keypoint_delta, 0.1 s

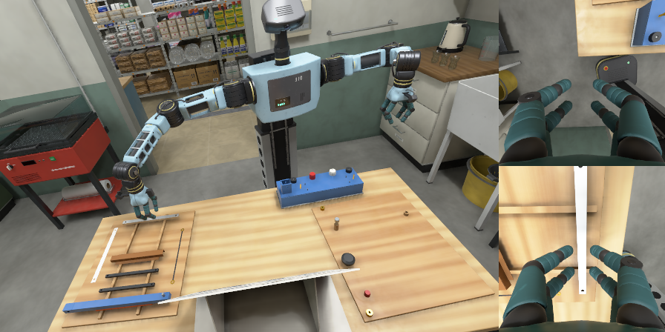R -511 709 708, 1 100 1, -3 -1 100, 23, tips 19 -20 131, 19 19 131, -19 19 131, -19 -19 131. L 517 535 931, 0 100 0, -100 0 -5, 29, tips 19 23 131, 19 -23 131, -19 -22 131, -19 22 131. Base. Camera 770, -9 60 80, 99 14 0

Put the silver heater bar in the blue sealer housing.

R496501500500500493499500502t500500500i500500500m500500500r500500500 L500500500i500500500m500500500r500499500 B500500500
